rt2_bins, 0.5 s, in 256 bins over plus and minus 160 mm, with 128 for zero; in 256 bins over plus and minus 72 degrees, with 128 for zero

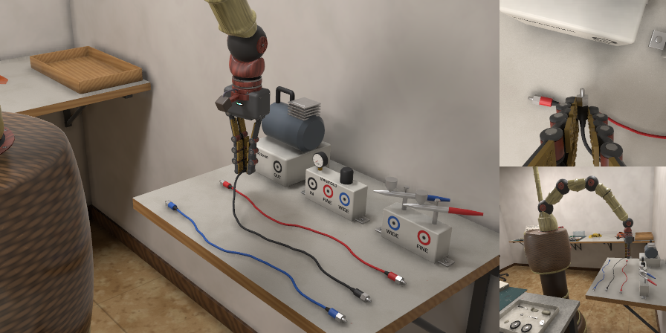R 676 -175 76, -1 0 -100, -21 -98 0, 11. Base. Camera -552 -686 686, 84 34 -42, 38 -92 0

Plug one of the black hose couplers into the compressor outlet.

0 147 112 114 128 128 109 255 128 128 128
